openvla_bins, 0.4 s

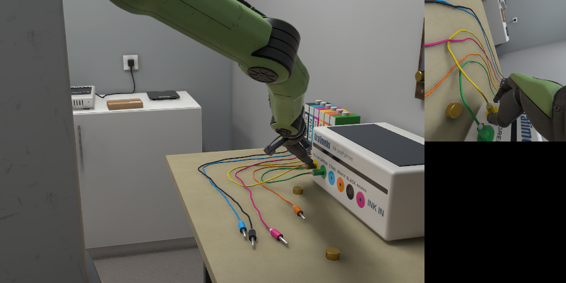R 250 53 1210, 61 68 41, -27 -31 91, 16, tips 15 25 124, 15 68 125, 6 44 69, -10 41 62. Base. Camera 461, -1 -96 -28

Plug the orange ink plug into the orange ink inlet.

116 117 117 125 161 131 43 128 128 128 128 128 128 128 128 130 128 128 129 128 128 128
